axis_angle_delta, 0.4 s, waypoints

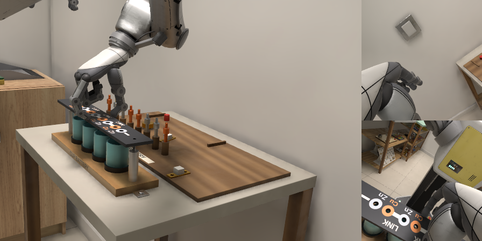R 469 -117 99, 0 -9 -100, -100 4 0, 30, tips 14 18 124, 18 80 124, 7 49 68, -11 47 61. L 540 342 305, 0 0 -100, -100 0 0, 104, tips 9 10 133, 25 -112 135, 6 -113 135, -11 -113 131. Base. Camera 111 -868 343, 58 76 -28, 81 -59 7

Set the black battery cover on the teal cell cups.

right position: 0.0 0.0 -1.2; rotation: -0.71 0.17 -0.68 0.7; gripper: 1.5; thumb: 0.2 2.4 -0.6; index: 0.3 -2.3 -0.9; middle: 0.0 0.0 0.1; ring: 0.0 0.0 0.0
left position: 0.0 0.0 0.0
base: 0.0 0.0 0.0
